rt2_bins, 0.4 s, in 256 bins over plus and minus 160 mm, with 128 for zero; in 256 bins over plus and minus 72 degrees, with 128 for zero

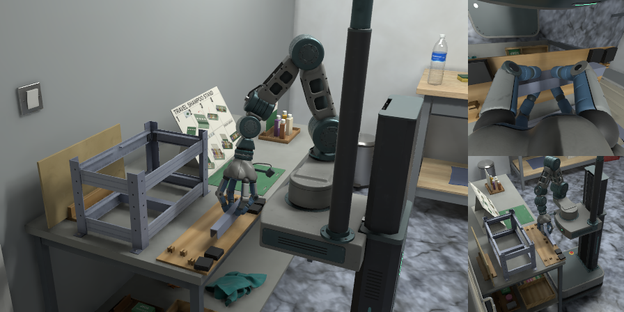R 285 55 70, 0 34 -94, 71 66 24, 33, tips 0 -25 156, 26 0 156, 0 26 157, -26 0 157. Base. Camera -263 1274 791, 38 -84 -38, -91 -42 1

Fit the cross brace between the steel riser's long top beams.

0 128 128 131 128 128 128 226 128 128 128 128 128 128 128 128 128 128 128 128 128 128 128
